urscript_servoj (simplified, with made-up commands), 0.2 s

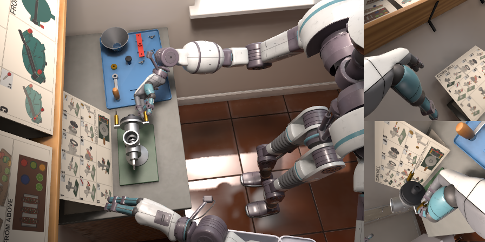R joints 20 25 -6 101 79 -65 74, 656 -120 1027, 0 100 2, 74 2 -67, 3, tips 22 41 153, 24 72 155, 9 56 78. L joints 46 72 -40 120 32 -29 47, 695 301 1216, 60 -22 -77, -72 26 -64, 119, tips 21 14 152, 30 -130 154, 6 -130 154. Torso joints 568. Base. Camera 571 515 2225, -4 -44 -90, -100 8 0
right: servoj([0.3456, 0.4308, -0.1108, 1.7634, 1.3721, -1.1406, 1.2916])
right: rq_move(250)
right: set_thumb([0.022, 0.041, 0.153])
right: set_index([0.024, 0.072, 0.155])
right: set_middle([0.009, 0.056, 0.078])
left: servoj([0.7993, 1.2613, -0.7040, 2.0965, 0.5612, -0.5011, 0.8228])
left: rq_move(0)
left: set_thumb([0.021, 0.014, 0.152])
left: set_index([0.030, -0.130, 0.154])
left: set_middle([0.006, -0.130, 0.154])
set_torso([0.568])
set_base([0.000, 0.000, 0.0000])

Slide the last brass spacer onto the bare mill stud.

right: rq_move(255)
right: set_index([0.024, 0.071, 0.155])
left: set_thumb([0.021, 0.013, 0.152])
